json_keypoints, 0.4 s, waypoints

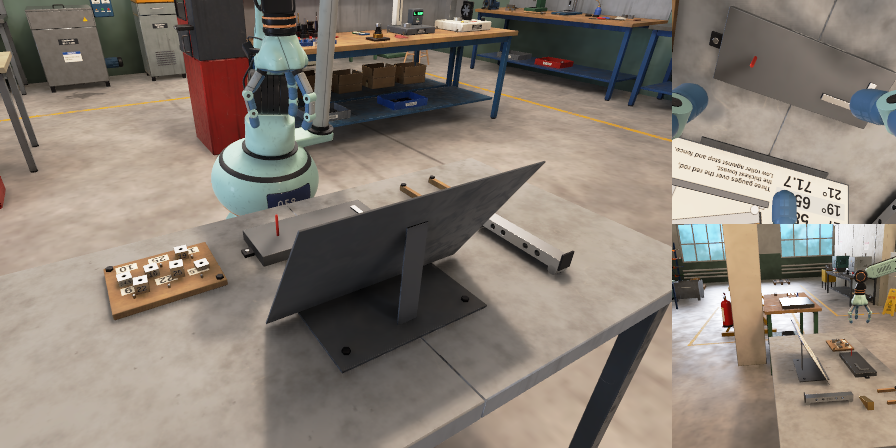R 343 -154 1152, 0 1 -100, 24 97 1, 94, tips 0 -59 147, 46 27 147, -46 27 147. Base. Camera 1085 -549 1400, -71 49 -50, 57 82 0
{"arm": {"points": [342.6, -155.1, 1271.8, 329.2, -209.1, 1151.2, 356.7, -98.7, 1152.3], "thumb": [0.0, -59.2, 146.9], "index": [45.6, 26.6, 146.7], "middle": [-45.6, 26.6, 146.7]}, "base": [0.0, 0.0, 0.000]}

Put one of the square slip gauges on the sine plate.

{"arm": {"points": [310.4, -289.3, 1209.6, 286.7, -343.5, 1089.6, 335.3, -235.6, 1089.6], "thumb": [0.0, -56.4, 146.7], "index": [49.6, 28.6, 146.7], "middle": [-49.6, 28.6, 146.7]}, "base": [-0.1, -0.2, 0.000]}
